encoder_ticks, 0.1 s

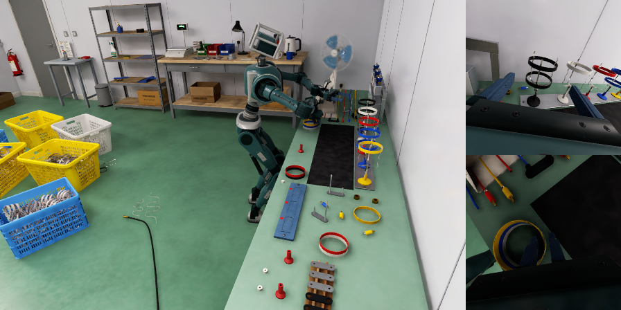R joints 74 50 -95 127 54 -57 35, 399 -90 44, 33 38 -87, 76 -65 1, 22. L joints 72 25 -89 105 -11 -47 88, 569 -65 210, 83 -54 -10, -54 -84 1, 110. Torso joints 360. Base. Camera 24 -2114 887, -10 88 -47, 99 8 -6
2886,2621,963,3496,2657,1401,2447,22,2872,2328,1036,3241,1919,1509,3051,110,360,0,0,2048

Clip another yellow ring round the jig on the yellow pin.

2888,2622,964,3496,2659,1400,2447,0,2872,2328,1036,3241,1919,1509,3051,110,360,0,0,2048
